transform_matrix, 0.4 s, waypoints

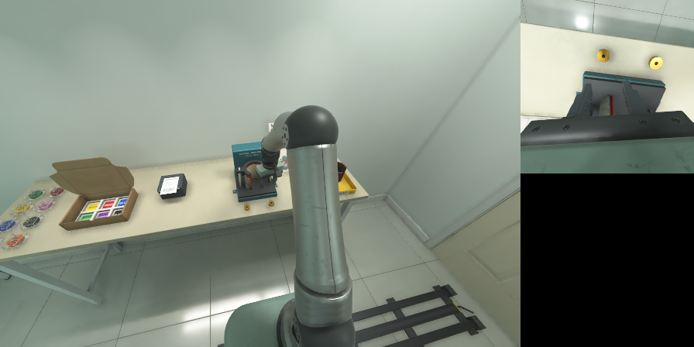R 573 -21 133, 1 0 -100, -22 98 0, 46. Base. Head -11 43. Camera 13 133 743, 72 -14 -68, -20 -98 0
matrix: -0.975 -0.220 0.008 0.573 -0.220 0.975 0.000 -0.021 -0.008 -0.001 -1.000 0.133; gripper: 0.046
base: 0.000 0.000 0.000
head: -0.199 0.751

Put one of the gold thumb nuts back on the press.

matrix: -0.963 -0.268 0.007 0.550 -0.268 0.963 0.001 -0.032 -0.007 -0.001 -1.000 0.045
